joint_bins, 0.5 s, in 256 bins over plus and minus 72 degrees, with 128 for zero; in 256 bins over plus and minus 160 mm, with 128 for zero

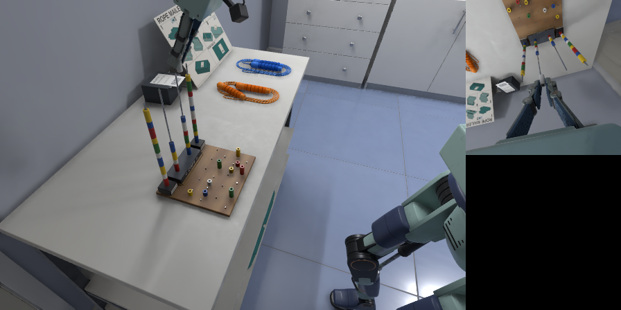R joints -14 38 -48 88 47 43 -36, 669 -200 1118, 47 -11 -87, 24 97 1, 12. Torso joints 420. Camera 482 362 1379, 9 -71 -70, -99 -11 -1

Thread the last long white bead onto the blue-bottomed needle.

131 132 130 123 129 130 128 17 128
